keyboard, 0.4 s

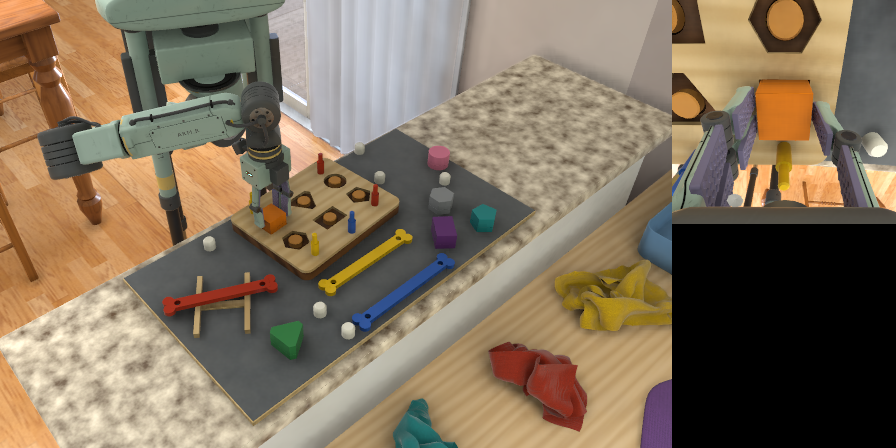R -132 879 992, 0 100 0, -68 0 -73, 49. Base. Camera 954, 0 68 74, 100 0 0

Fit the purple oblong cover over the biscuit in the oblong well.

> r16
